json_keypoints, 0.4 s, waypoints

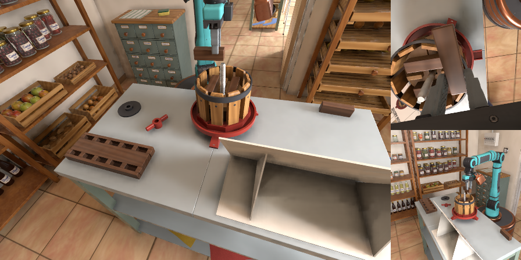R 611 -25 249, -1 0 -100, -94 35 0, 26. Camera 1179 -123 508, -68 0 -74, 11 99 -10
{"arm": {"points": [611.9, -24.1, 369.1, 632.5, -32.6, 249.0, 589.7, -16.8, 249.2]}}

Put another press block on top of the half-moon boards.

{"arm": {"points": [662.5, 15.2, 353.7, 681.6, 6.8, 233.6, 642.6, 24.4, 233.8]}}
